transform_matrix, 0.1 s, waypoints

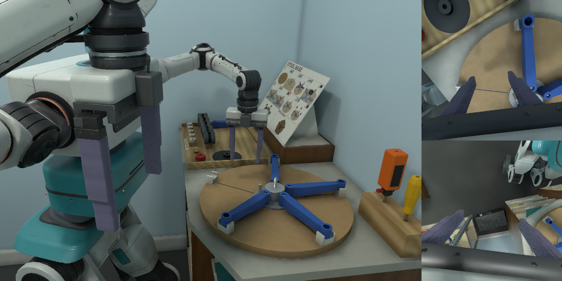R 300 -330 1122, 0 0 -100, 0 100 0, 128. L 388 291 885, 1 -1 -100, 100 0 1, 75. Base. Camera 481 -667 1350, -20 90 -39, 98 22 0
right matrix: -1.000 0.001 -0.001 0.300 0.001 1.000 0.002 -0.330 0.001 0.002 -1.000 1.122; gripper: 0.128
left matrix: 0.002 1.000 0.006 0.388 1.000 -0.002 -0.012 0.291 -0.012 0.006 -1.000 0.885; gripper: 0.075
base: 0.000 0.000 0.000

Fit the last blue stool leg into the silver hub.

right matrix: -1.000 0.001 0.000 0.300 0.001 1.000 0.001 -0.330 0.000 0.001 -1.000 1.122
left matrix: -0.357 0.934 0.004 0.365 0.934 0.357 -0.005 0.380 -0.006 0.002 -1.000 0.884
base: 0.001 0.000 0.000
